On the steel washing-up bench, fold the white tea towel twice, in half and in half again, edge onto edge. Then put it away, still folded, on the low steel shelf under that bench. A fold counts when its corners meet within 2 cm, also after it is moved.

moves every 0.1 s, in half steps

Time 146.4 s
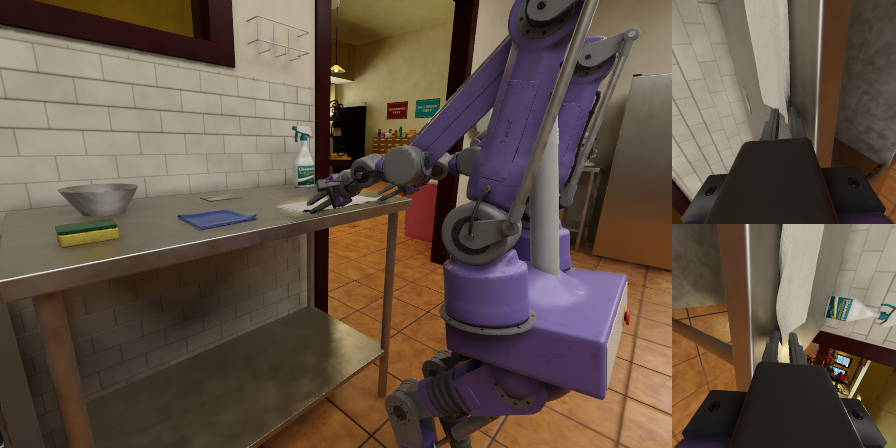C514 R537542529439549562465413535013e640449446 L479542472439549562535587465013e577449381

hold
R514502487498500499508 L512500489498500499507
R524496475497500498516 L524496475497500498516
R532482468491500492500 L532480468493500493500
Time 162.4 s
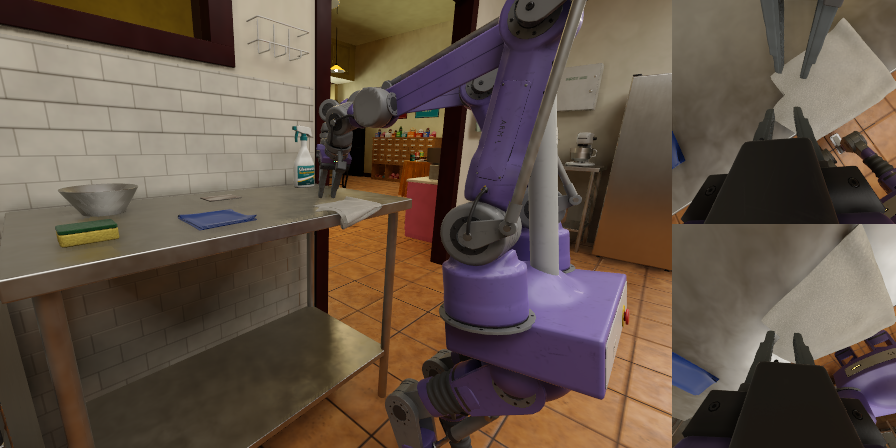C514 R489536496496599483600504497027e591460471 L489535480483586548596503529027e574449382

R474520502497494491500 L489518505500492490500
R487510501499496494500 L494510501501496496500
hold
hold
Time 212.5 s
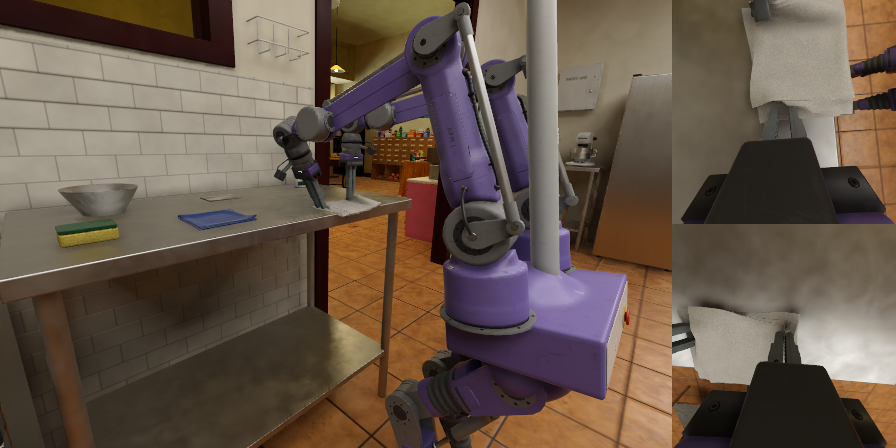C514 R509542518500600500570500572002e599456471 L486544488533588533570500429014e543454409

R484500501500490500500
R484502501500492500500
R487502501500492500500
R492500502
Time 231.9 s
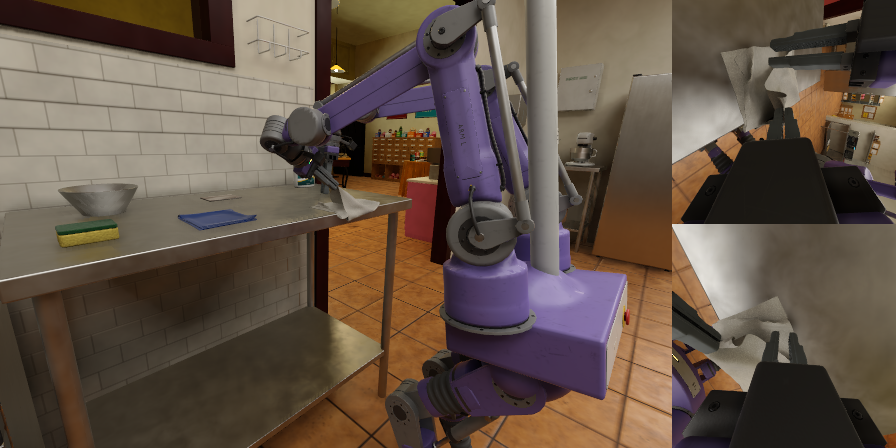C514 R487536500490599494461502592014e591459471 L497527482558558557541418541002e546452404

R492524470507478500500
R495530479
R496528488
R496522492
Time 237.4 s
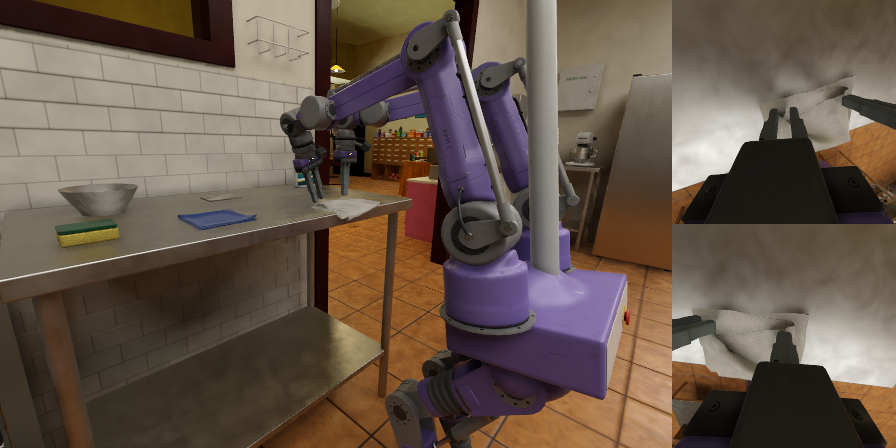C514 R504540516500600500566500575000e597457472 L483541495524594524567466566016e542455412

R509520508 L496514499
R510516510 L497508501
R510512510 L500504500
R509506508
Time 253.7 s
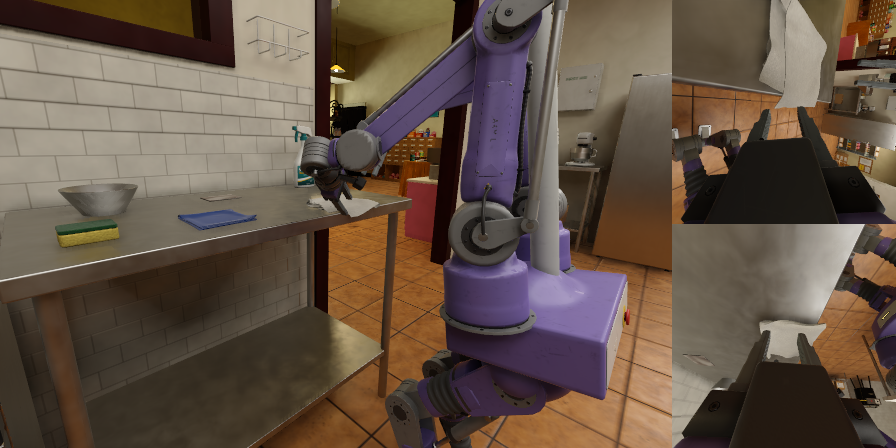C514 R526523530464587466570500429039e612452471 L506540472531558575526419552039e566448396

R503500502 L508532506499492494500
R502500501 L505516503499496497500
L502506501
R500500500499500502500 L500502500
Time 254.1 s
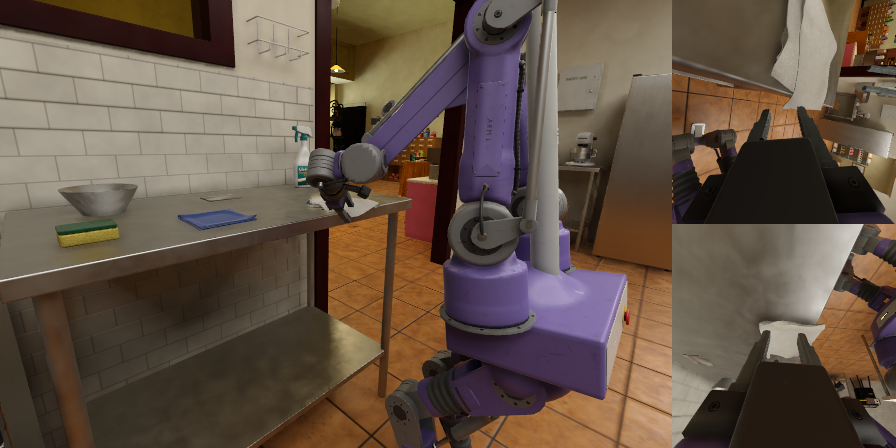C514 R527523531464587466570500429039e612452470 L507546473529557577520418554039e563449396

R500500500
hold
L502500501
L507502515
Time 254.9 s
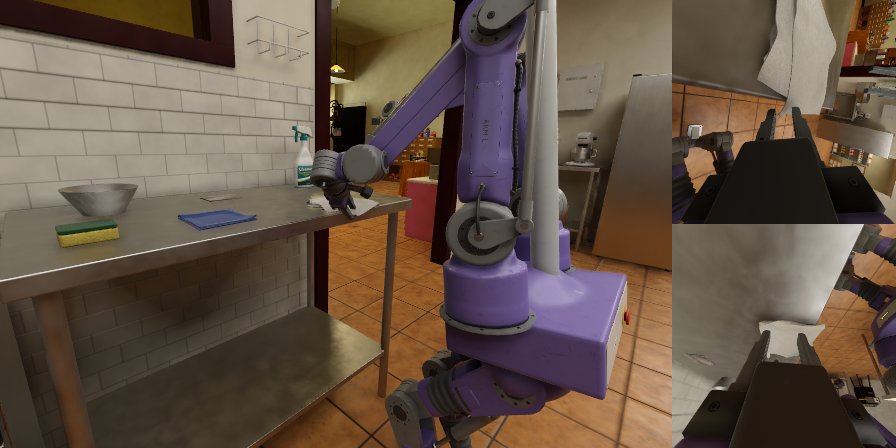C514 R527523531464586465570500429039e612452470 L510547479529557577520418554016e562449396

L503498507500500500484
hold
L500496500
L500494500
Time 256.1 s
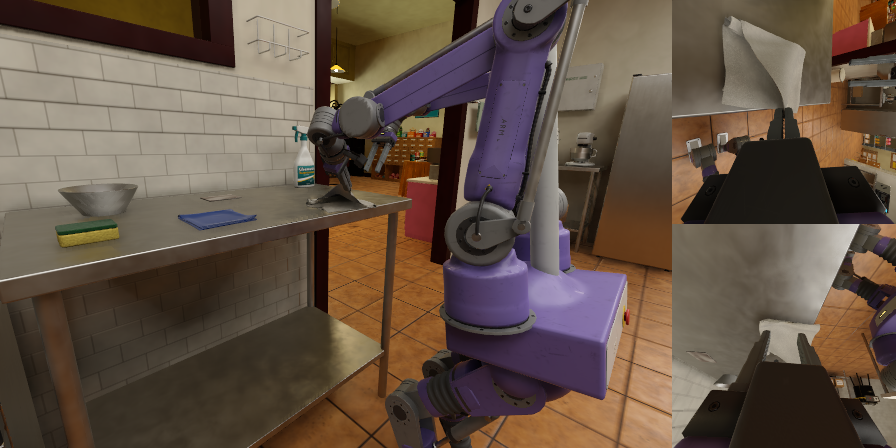C514 R529519532463586465570501429039e613452470 L505526482525567570548429551002e574449389

R510478507502498508500 L470420518494530547500
R508478506500500510500 L470420518493530549500
R507478505500500510500 L470422516493532549500
R507478505500500510500 L474422513493532549500
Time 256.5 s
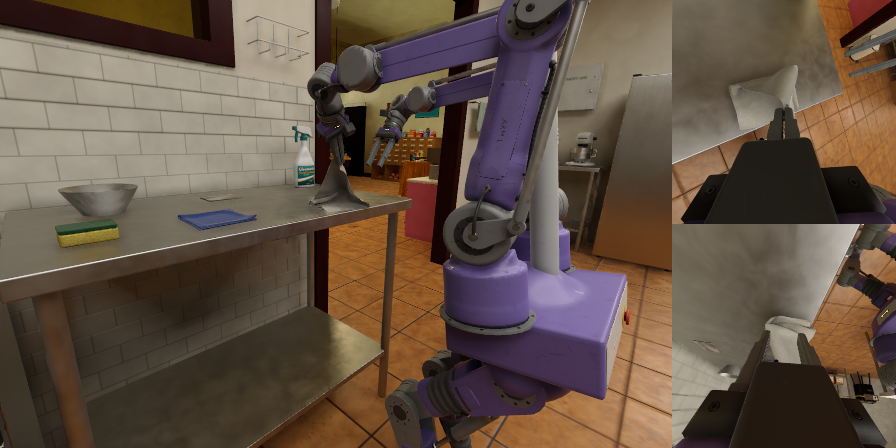C514 R530514533457583465570507429039e614451468 L499508486514578561580455539002e574449387

R508478503499500509500 L476420513494530547500
R508478503500498507500 L480420511494530547500
R508478503502498508500 L483422510493532549500
R506478502500500510500 L483422510495532550500
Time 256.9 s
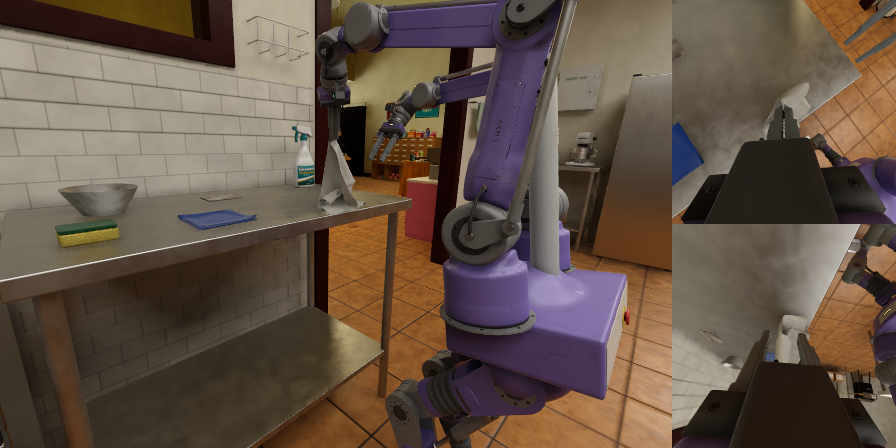C514 R532510534453581465570511430039e615451467 L495492488501584555596485522002e571449385

R506478502499500509500 L482422509495532550500
R504478501500498507500 L483420507493530549500
R504478501500498507500 L485418507493530549500
R504476501500500510500 L488416506493532549500
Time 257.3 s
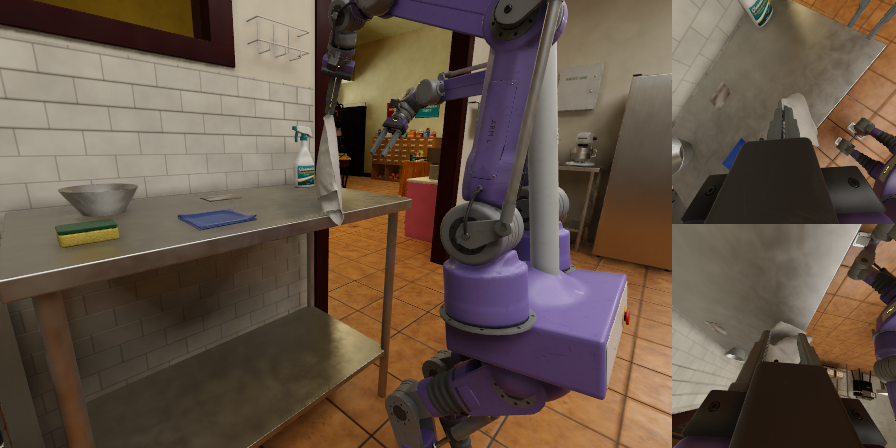C514 R533505534447577464570516430039e616450465 L491472490480583552596527494002e569448385

R506476499500500510500 L489414505493532549500
R506476499500498510500 L489410502493532549500
R503476499500498510500 L489408502496532548500
R503476499500500510500 L489406502496530548500
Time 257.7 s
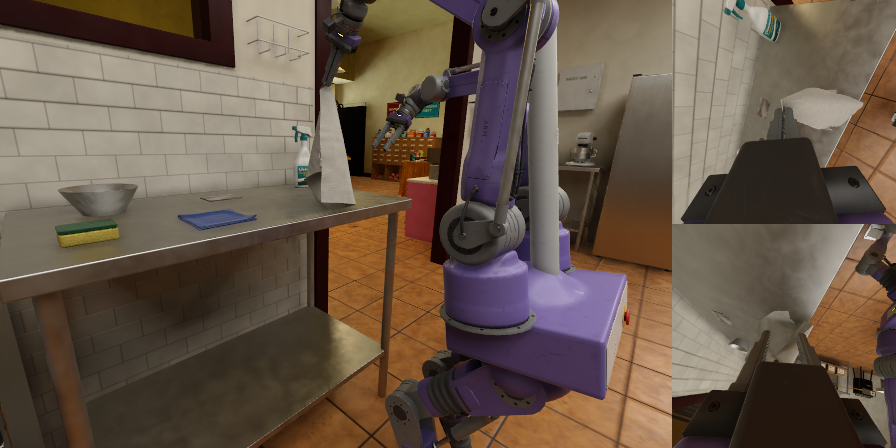C514 R534499534442573464569521431039e618450464 L488453490464575555576558470002e566448387

R504476498499500509500 L490406500494530547500
R503480499499500509500 L493420500495524538500
R502486501500500507500 L494442501497518529500
R500492500 L497466501497510518500
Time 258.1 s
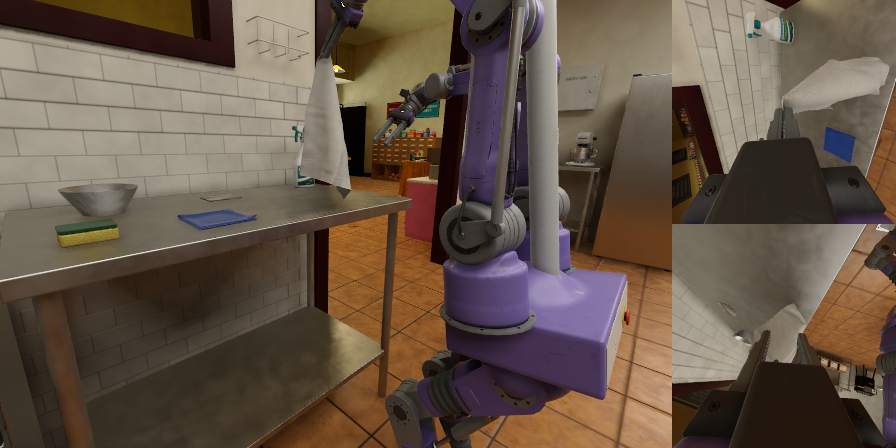C514 R535495534437569464568525431039e618450462 L487435490454566560549575456002e562448390

L498482499499506509500
hold
hold
hold
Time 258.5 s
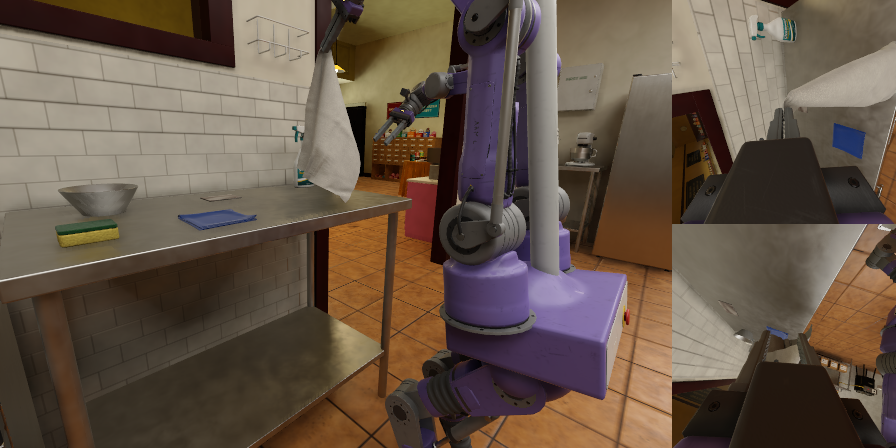C514 R535494534437569464567526431039e618450462 L487433490453564560545576454002e562448391

hold
hold
hold
hold
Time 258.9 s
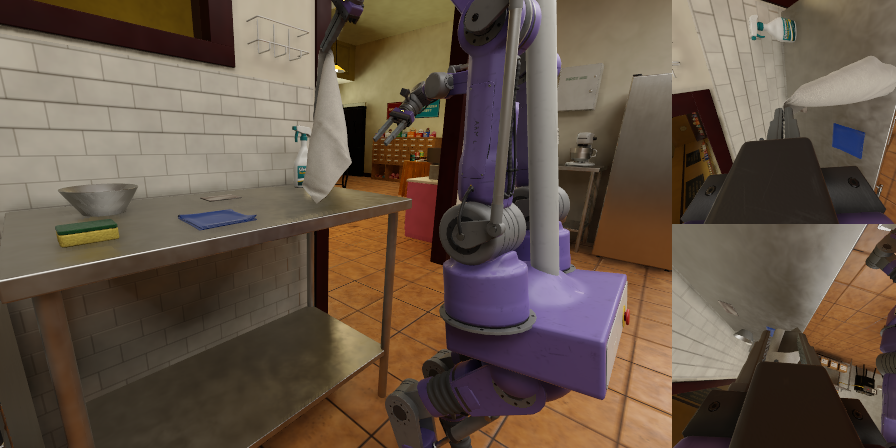C514 R535494534437569464567526431039e618450462 L487433490453564560545576454002e562448391

hold
hold
hold
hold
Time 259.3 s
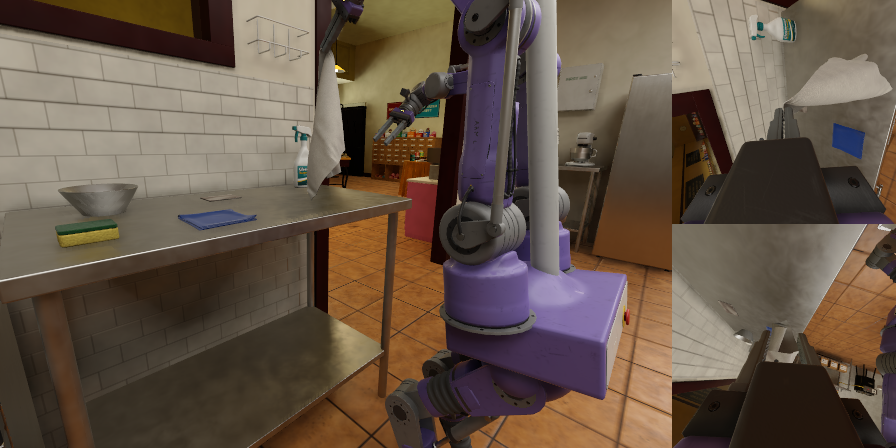C514 R535494534437569464567526431039e618450462 L487433490453564560545576454002e562448391

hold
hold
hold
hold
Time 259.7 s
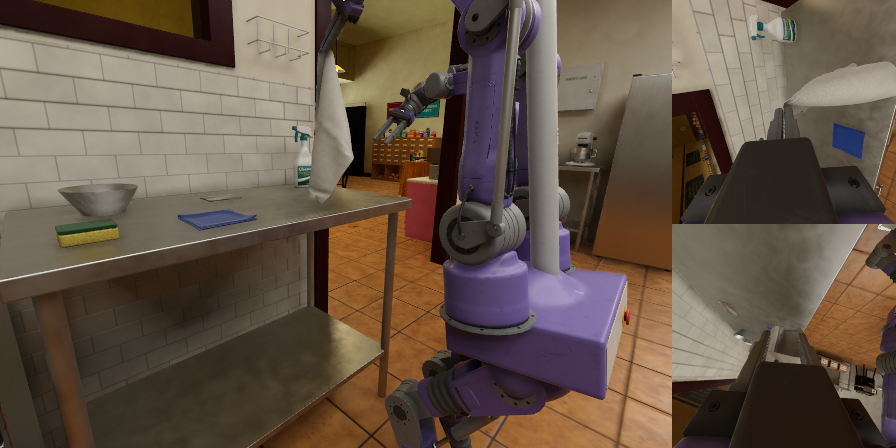C514 R535494534437569464567526431039e618450462 L487433490453564560545576454002e562448391

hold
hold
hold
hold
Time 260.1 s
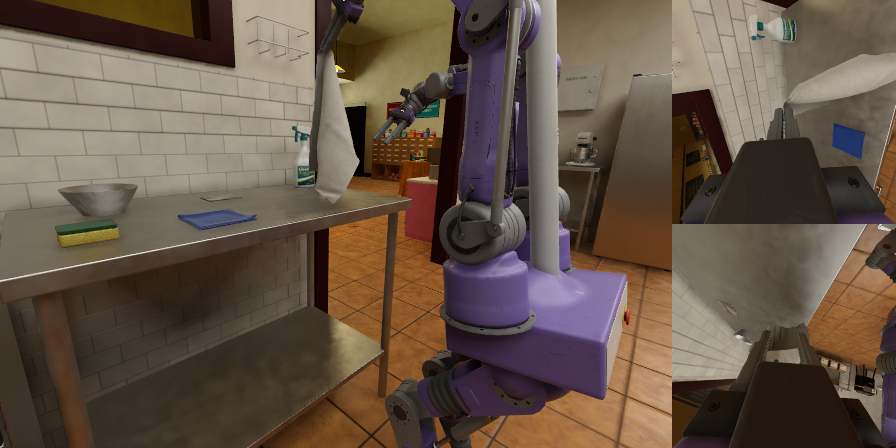C514 R535494534437569464567526431039e618450462 L487433490453564560545576454002e562448391

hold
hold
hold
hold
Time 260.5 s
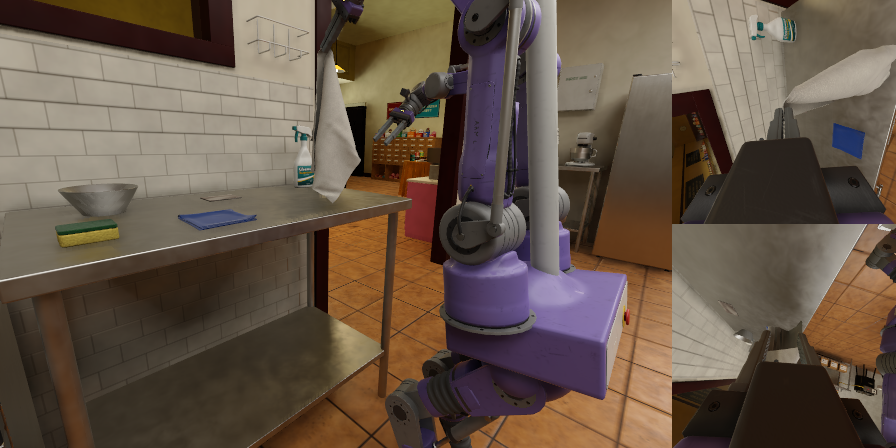C514 R535494534437569464567526431039e618450462 L487433490453564560545576454002e562448391

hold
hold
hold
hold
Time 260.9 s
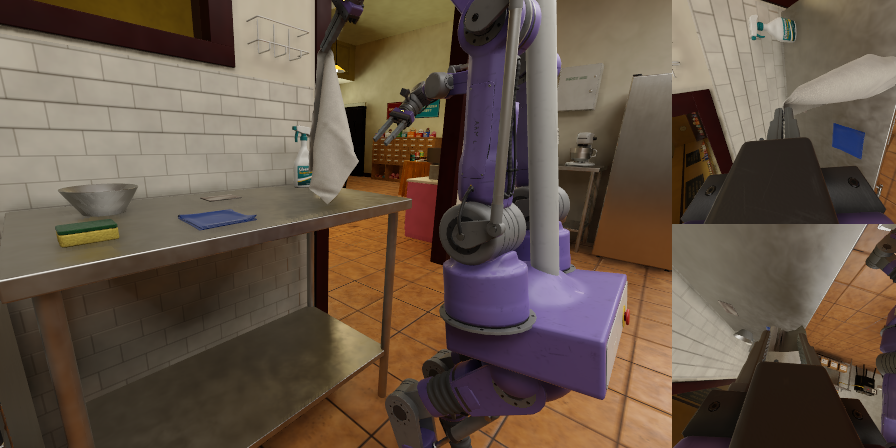C514 R535494534437569464567526431039e618450462 L487433490453564560545576454002e562448391

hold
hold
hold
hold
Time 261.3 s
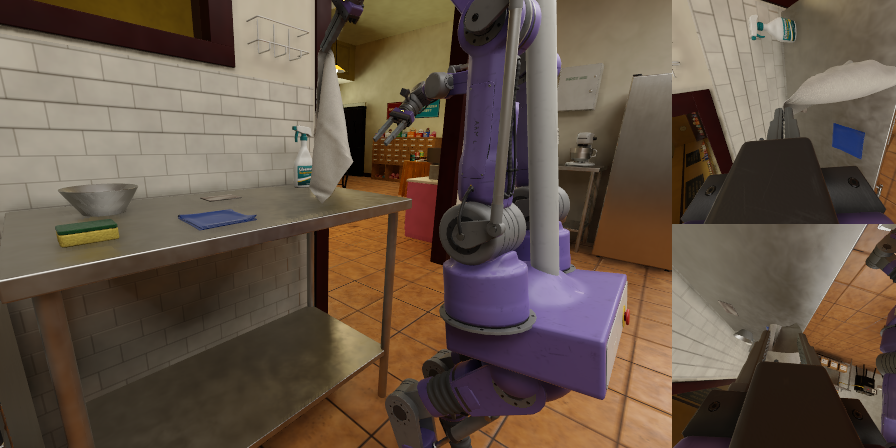C514 R535494534437569464567526431039e618450462 L487433490453564560545576454002e562448391

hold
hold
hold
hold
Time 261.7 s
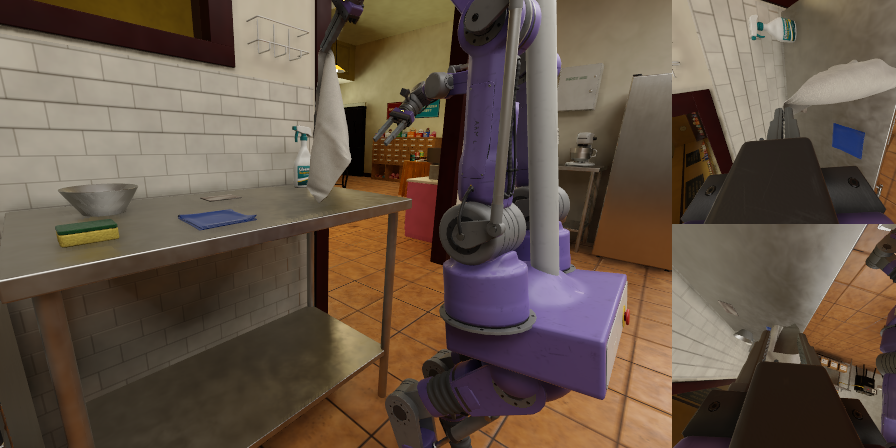C514 R535494534437569464567526431039e618450462 L487433490453564560545576454002e562448391

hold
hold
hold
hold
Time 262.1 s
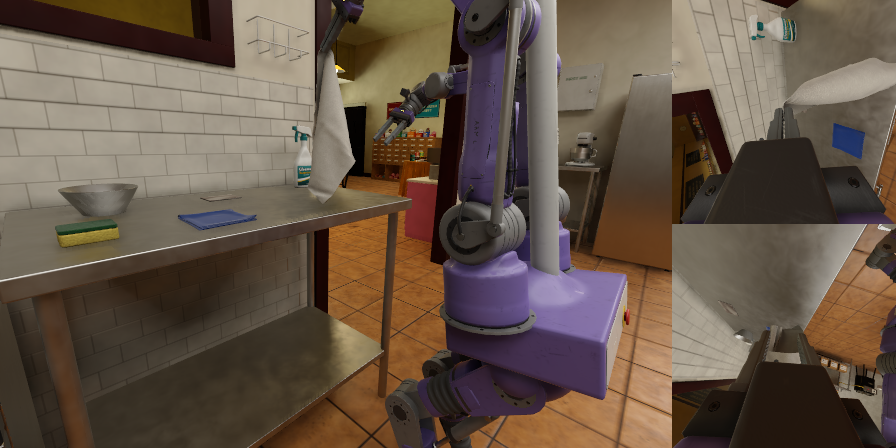C514 R535494534437569464567526431039e618450462 L487433490453564560545576454002e562448391

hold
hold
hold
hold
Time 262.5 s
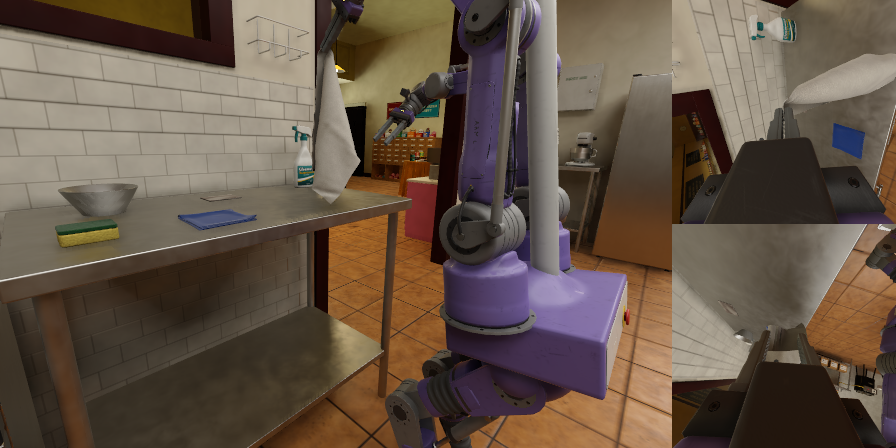C514 R535494534437569464567526431039e618450462 L487433490453564560545576454002e562448391

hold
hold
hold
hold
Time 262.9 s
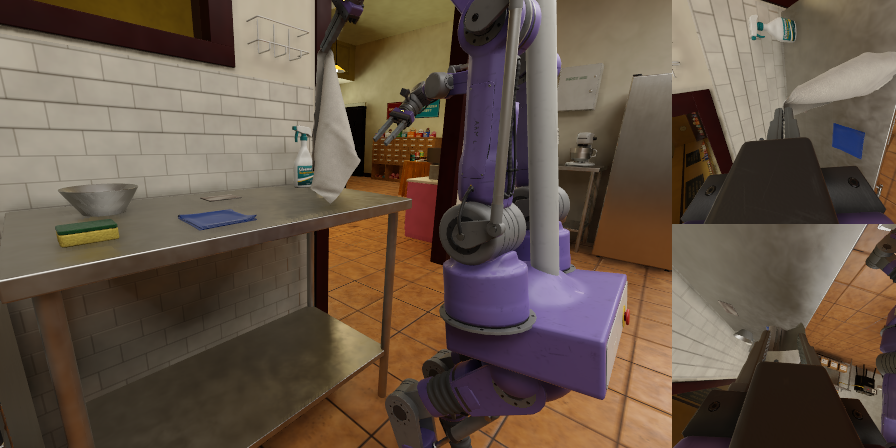C514 R535494534437569464567526431039e618450462 L487433490453564560545576454002e562448391

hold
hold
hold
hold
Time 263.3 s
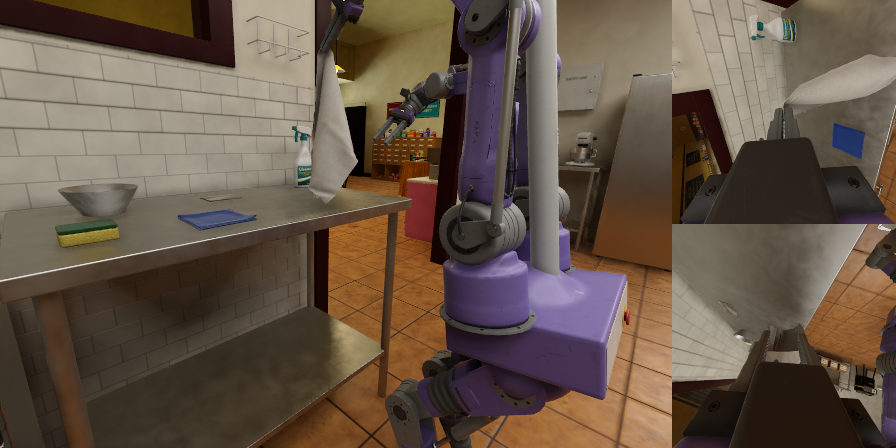C514 R535494534437569464567526431039e618450462 L487433490453564560545576454002e562448391

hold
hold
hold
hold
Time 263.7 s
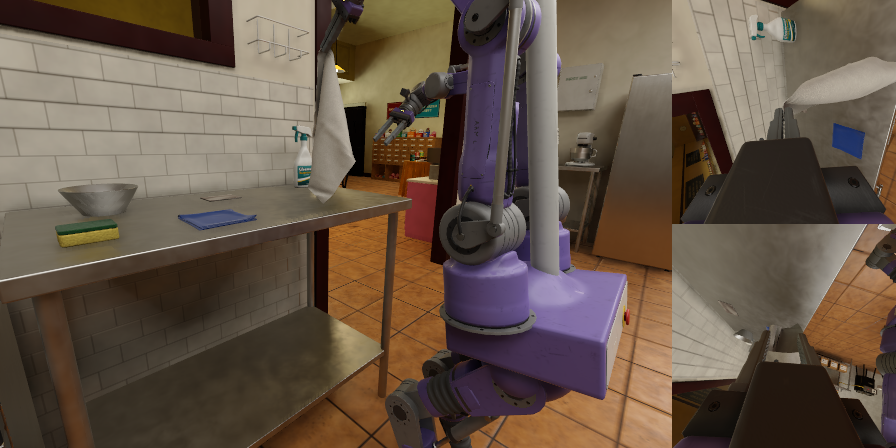C514 R535494534437569464567526431039e618450462 L487433490453564560545576454002e562448391

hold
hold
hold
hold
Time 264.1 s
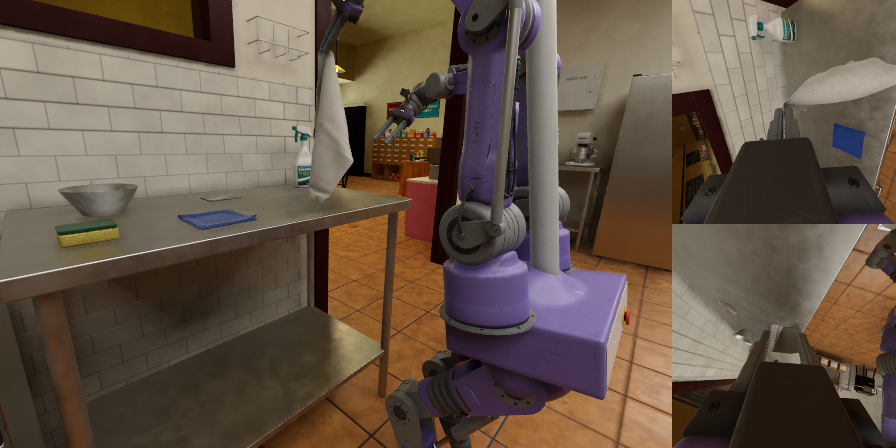C514 R535494534437569464567526431039e618450462 L487433490453564560545576454002e562448391

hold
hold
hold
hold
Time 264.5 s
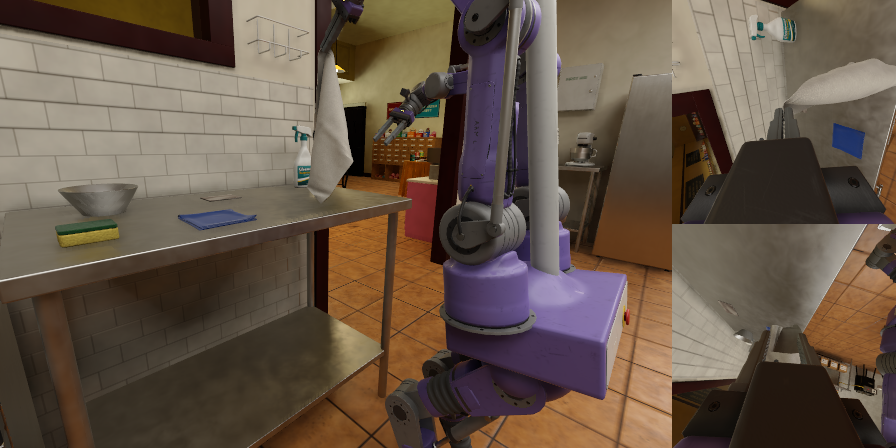C514 R535494534437569464567526431039e618450462 L487433490453564560545576454002e562448391

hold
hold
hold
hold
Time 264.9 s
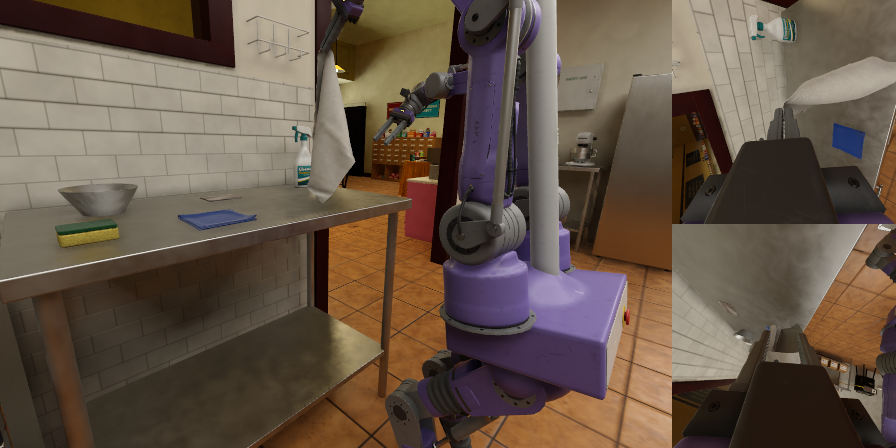C514 R535494534437569464567526431039e618450462 L487433490453564560545576454002e562448391

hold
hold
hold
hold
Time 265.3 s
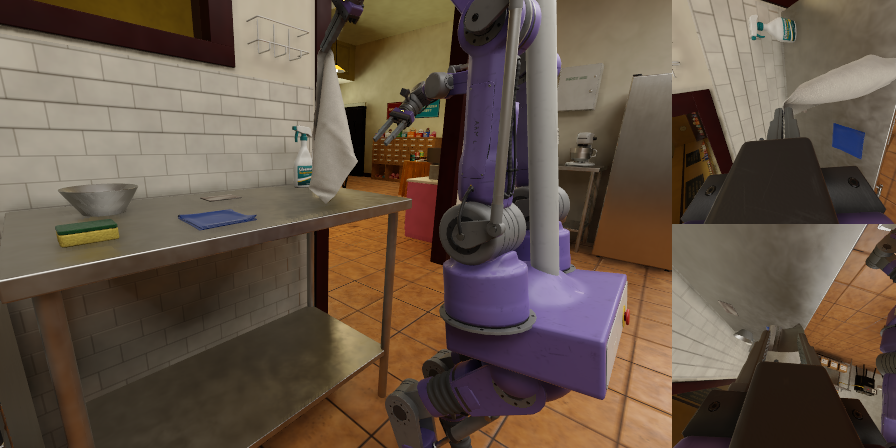C514 R535494534437569464567526431039e618450462 L487433490453564560545576454002e562448391

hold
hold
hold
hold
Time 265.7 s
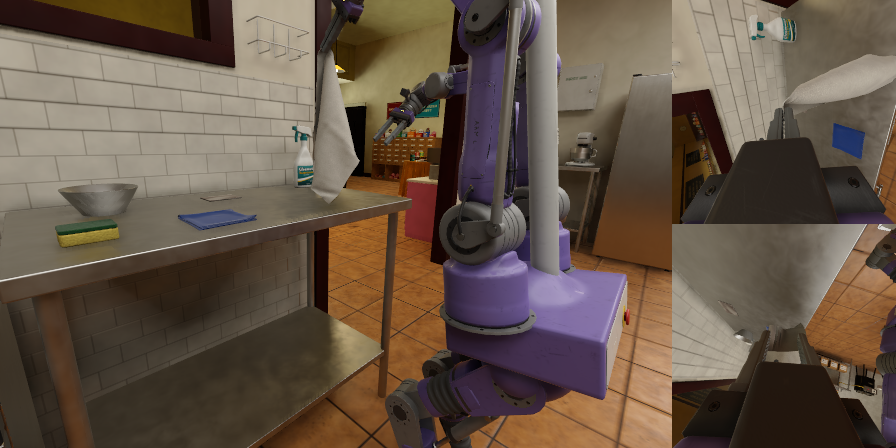C514 R535494534437569464567526431039e618450462 L487433490453564560545576454002e562448391

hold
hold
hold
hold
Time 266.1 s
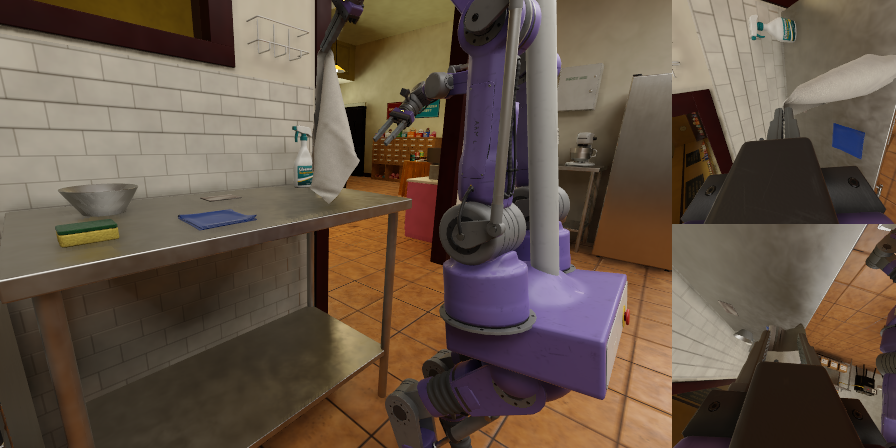C514 R535494534437569464567526431039e618450462 L487433490453564560545576454002e562448391

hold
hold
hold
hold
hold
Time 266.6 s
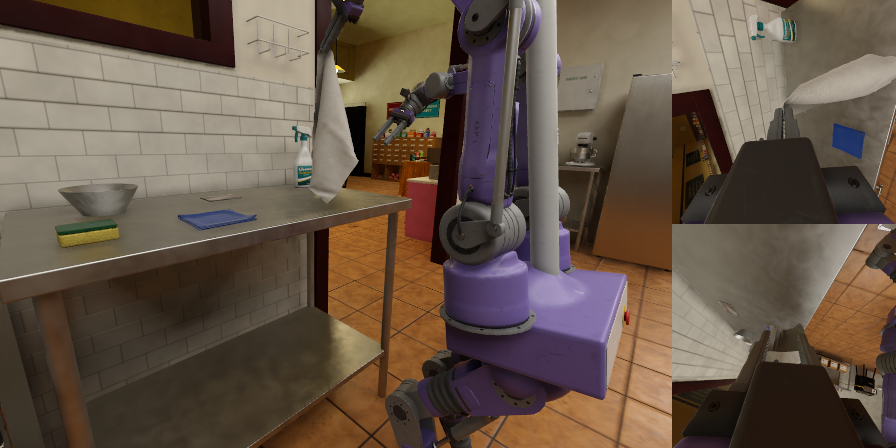C514 R535494534437569464567526431039e618450462 L487433490453564560545576454002e562448391

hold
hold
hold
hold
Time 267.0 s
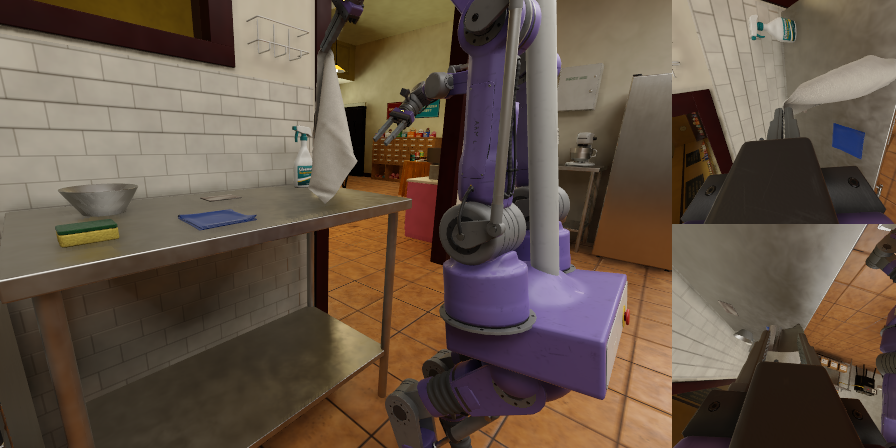C514 R535494534437569464567526431039e618450462 L487433490453564560545576454002e562448391

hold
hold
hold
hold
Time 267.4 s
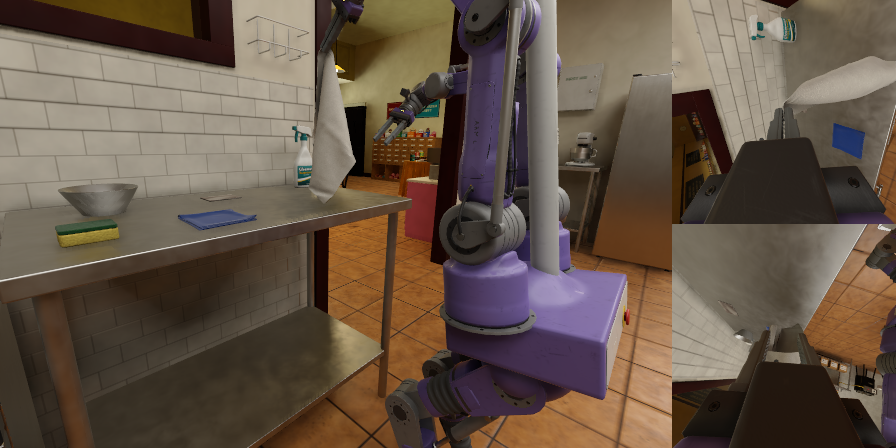C514 R535494534437569464567526431039e618450462 L487433490453564560545576454002e562448391

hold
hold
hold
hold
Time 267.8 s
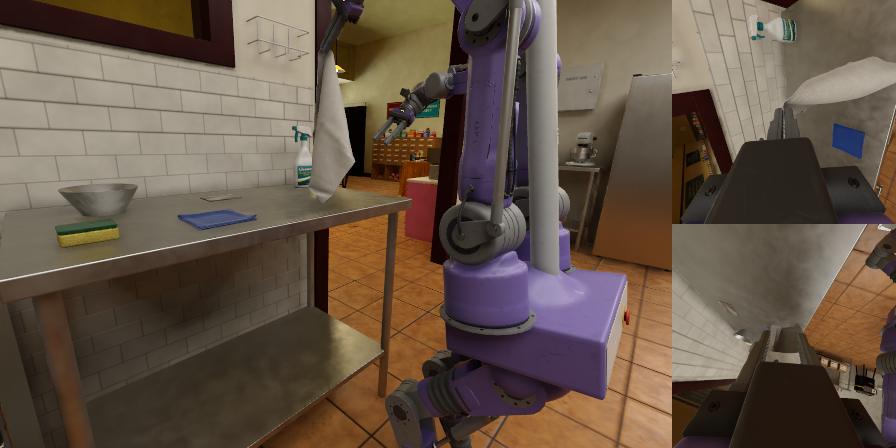C514 R535494534437569464567526431039e618450462 L487433490453564560545576454002e562448391

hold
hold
R488500492489492502503 L506502502502514501500
R477500484481484504504 L512504501503530502500
R473500483476482503500 L512504501506536502500
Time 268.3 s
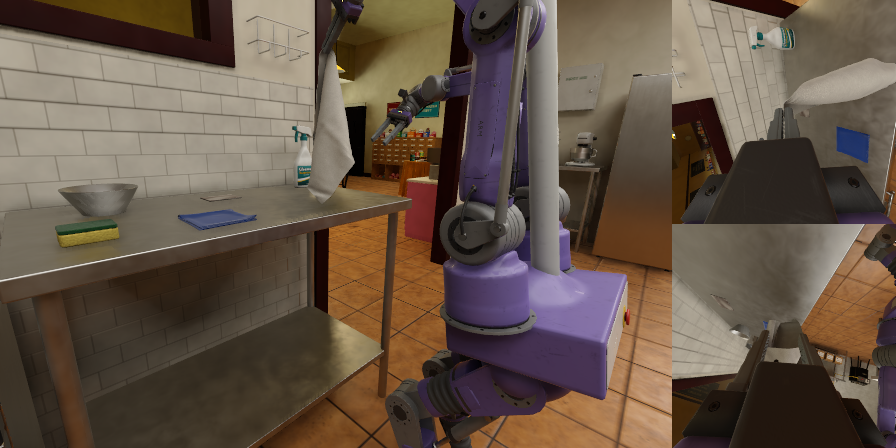C514 R532494532438565455571522433043e616451466 L488434490459563566540577450002e564448390

R473500483476482503500 L512504501506536502500
R473500483476482503500 L514502500506536502500
R473500483476482503503 L516502501505536503500
R474500485475482505500 L516502501505536503500
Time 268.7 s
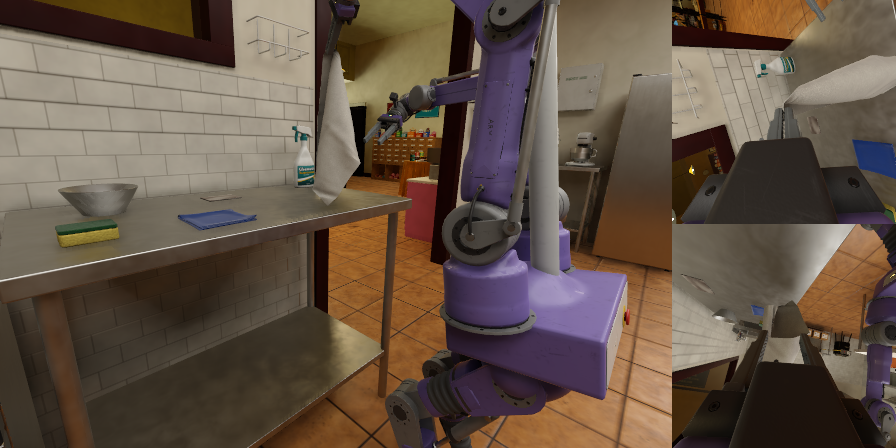C514 R526494528445554436580511440046e610454477 L491434490478560577525580445002e567448390

R474500485475482505500 L516504501506536502500
R474500485476482503500 L514504500506536502500
R474500485476482503504 L514502497505536503500
R477500487479484502500 L512502496505532503500
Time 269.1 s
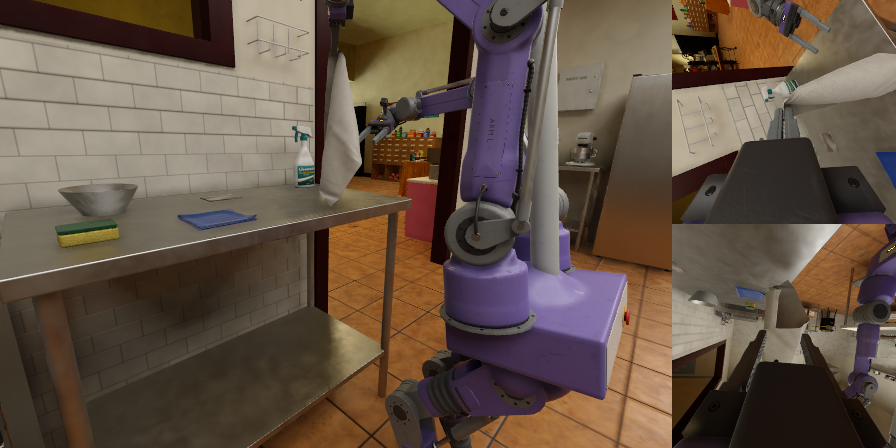C514 R521494525453539421587503451050e604460486 L494435490498556583508582444002e566448394

R481500489483488503500 L511502498504526501500
R486498493489492502500 L508502498503516499500
R491498496 L504502501500508500500
hold
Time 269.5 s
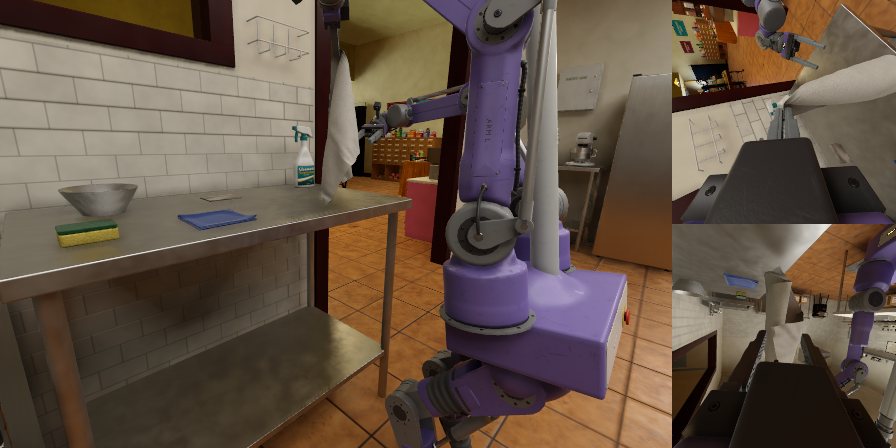C514 R517494523458531415590500456050e600463490 L496435490509554583500584445002e564448395

L502500501
hold
hold
hold
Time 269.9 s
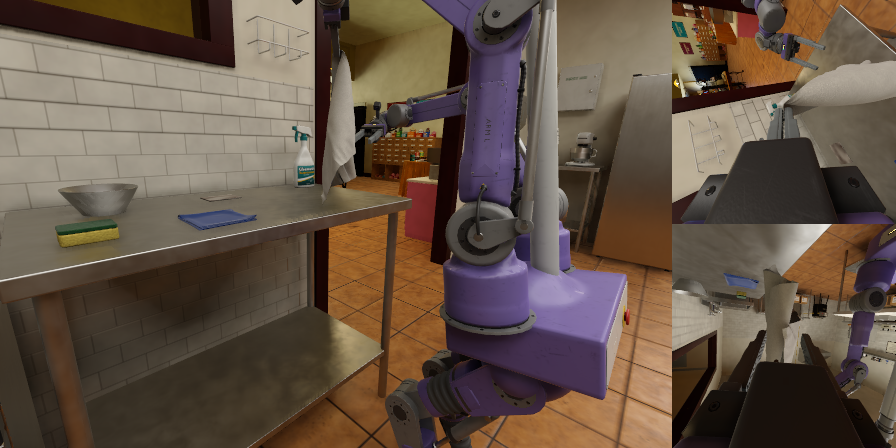C514 R517494523458531415590500456050e600463490 L496435490509555583500584445002e564448395

hold
L501500498
L499500497
hold
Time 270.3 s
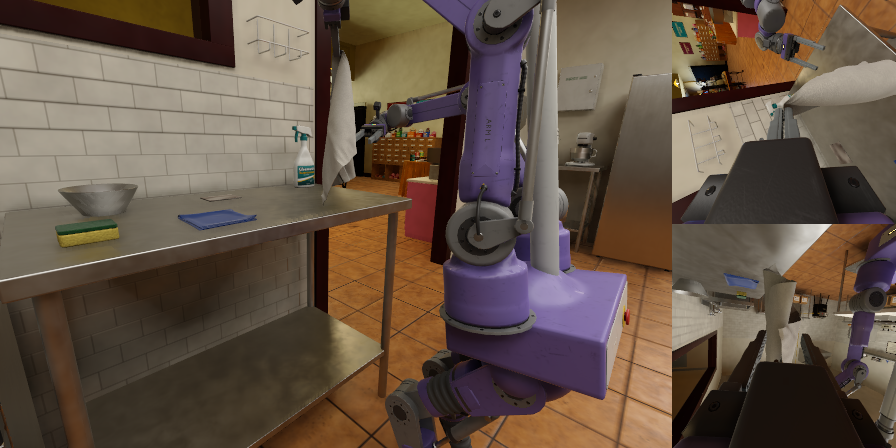C514 R517494523458531415590501456050e600463490 L496435490509555583500584445002e564448395

hold
hold
hold
hold
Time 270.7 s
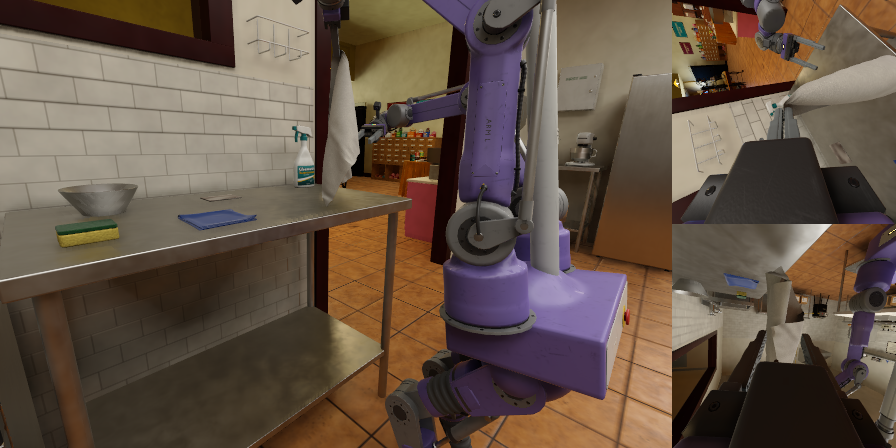C514 R517494523458531415590500456050e600463490 L496435490509555583500584445002e564448395

hold
hold
hold
hold
